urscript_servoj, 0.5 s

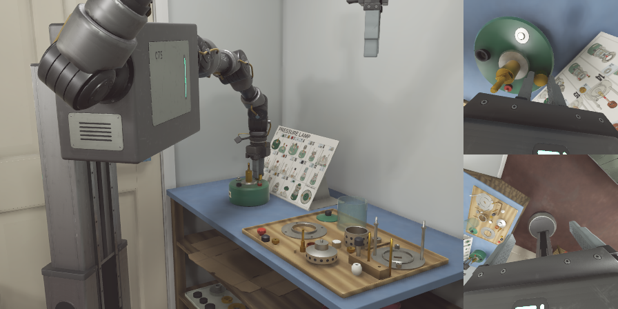R joints 141 -1 -131 70 -74 61 150, 555 -102 607, 0 0 -100, 0 -100 0, 110. L joints 14 87 -88 49 -20 36 59, 120 849 96, 0 0 -100, 32 95 0, 27. Torso joints 891. Base. Camera 580 -1041 639, -28 93 -23, 96 28 -2
servoj([2.4605, -0.0232, -2.2880, 1.2179, -1.2918, 1.0690, 2.6222]) # right
rq_move(0) # right
servoj([0.2508, 1.5125, -1.5367, 0.8520, -0.3538, 0.6266, 1.0257]) # left
rq_move(193) # left
set_torso([0.891])
set_base([0.000, 0.000, 0.0000])

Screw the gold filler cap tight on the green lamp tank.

servoj([2.4608, -0.0223, -2.2874, 1.2190, -1.2919, 1.0684, 2.6225]) # right
servoj([0.3229, 1.5144, -1.6304, 0.8589, -0.3252, 0.6287, -0.0946]) # left
rq_move(198) # left
